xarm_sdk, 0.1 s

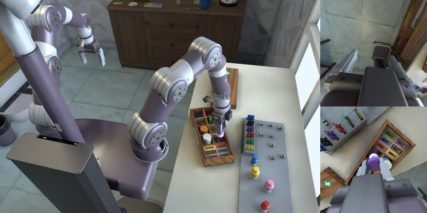R 366 -433 132, -5 -11 -99, -92 39 0, 36. L 492 244 338, 0 0 -100, 0 -100 0, 94. Base. Camera -395 -399 1045, 66 23 -72, 26 -96 -7
right.set_servo_cartesian([366.0, -433.1, 131.8, -179.8, -7.0, -113.0])
right.set_gripper_position(322)
left.set_servo_cartesian([492.3, 244.1, 337.9, -180.0, 0.1, 0.0])
left.set_gripper_position(850)
base.move(0.0, 0.0, 0.0)

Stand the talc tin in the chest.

right.set_servo_cartesian([366.3, -433.7, 127.7, -180.0, -6.9, -112.9])
right.set_gripper_position(233)
left.set_servo_cartesian([492.8, 243.8, 337.8, -180.0, 0.2, 0.0])
base.move(-0.1, 0.0, 0.0)
